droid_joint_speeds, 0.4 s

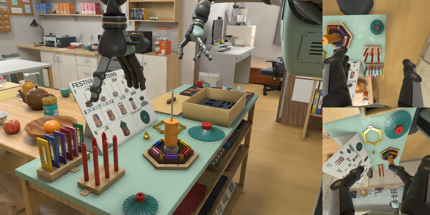R joints 124 76 -124 97 -70 32 -50, 503 -394 1127, 11 48 -87, -97 24 1, 59, tips 0 -39 145, 23 102 130, 0 37 146, -23 102 129. L joints 127 40 -127 110 -70 22 52, 507 240 1130, -1 1 -100, 23 97 0, 126, tips 0 76 145, 23 -74 147, 0 -74 147, -23 -74 147. Torso joints 846. Base. Camera 164 802 1310, 35 -88 -33, -93 -37 1

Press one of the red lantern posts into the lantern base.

[0.00, 0.00, 0.00, 0.00, 0.00, 0.00, 0.00, 0.53, 0.000, 0.000, 0.000, 0.000, 0.000, 0.000, 0.000, 0.000, 0.000, 0.000, 0.000, 0.000, 0.00, 0.00, 0.00, 0.00, 0.00, 0.00, 0.00, 0.00, 0.000, 0.000, 0.000, 0.000, 0.000, 0.000, 0.000, 0.000, 0.000, 0.000, 0.000, 0.000, 0.000, 0.021, 0.051, -0.247]
